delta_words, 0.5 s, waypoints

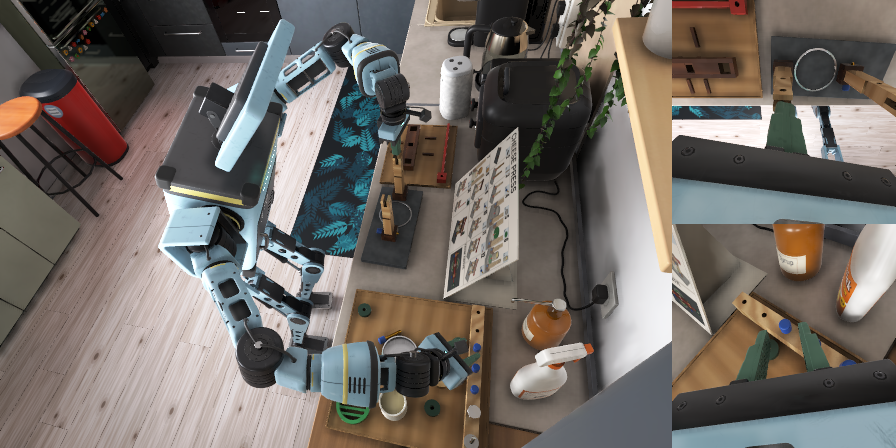R 139 1016 321, 64 65 41, 54 -1 -84, 34. L 24 893 873, 0 100 0, -45 0 -89, 0. Base. Camera 2028, -14 81 57, 99 17 0

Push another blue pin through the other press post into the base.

R left 3 near 21 L left 2 near 21 open 1 B500519500
